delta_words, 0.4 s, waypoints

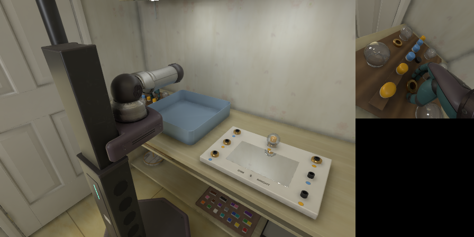R -203 580 1355, 0 100 0, -80 0 61, 46, tips 15 16 124, 23 77 125, 6 77 126, -10 40 66, -21 39 60. Base. Camera 606, -3 49 87, 100 5 0

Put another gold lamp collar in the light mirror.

R down 4 tipaway 0 open 1t499500500i500501500m500500500r500500500l500500499 B500500500
